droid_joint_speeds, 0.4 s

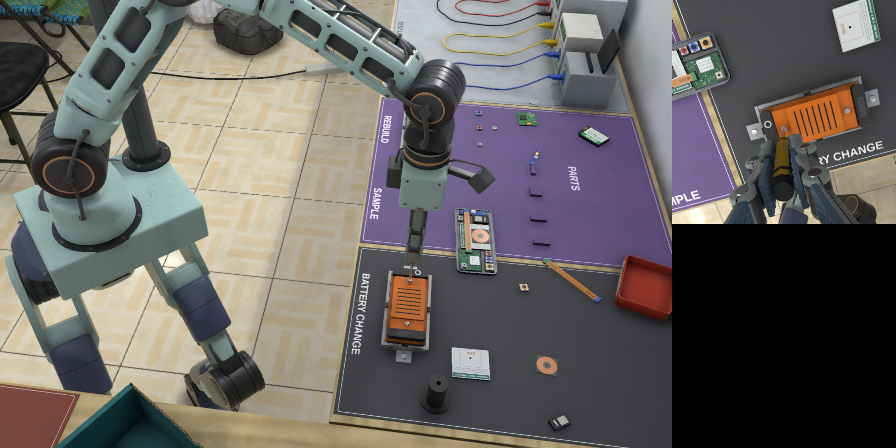R joints -66 33 -29 86 16 66 167, 408 383 114, 0 -1 -100, 73 -69 1, 13. Torso joints 248. Base. Camera 899 -98 856, -58 39 -72, 56 83 0

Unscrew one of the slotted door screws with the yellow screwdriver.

[0.00, 0.01, 0.01, 0.01, 0.00, -0.02, 0.00, 1.00, 0.000, 0.000, 0.000, 0.000]
